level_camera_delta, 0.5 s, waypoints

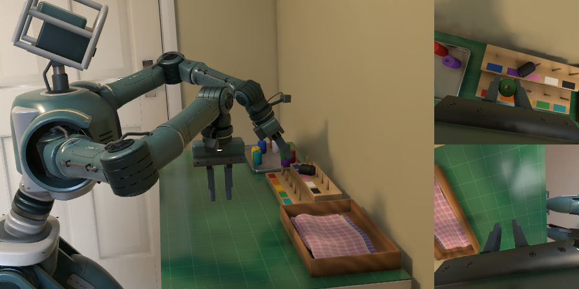R -19 450 1288, 0 100 0, -100 0 -9, 24. L 172 487 1724, 49 87 5, 11 0 -99, 28. Base. Camera 582, -1 25 97, 100 6 0

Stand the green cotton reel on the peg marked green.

R500500500 L512507374500500500473
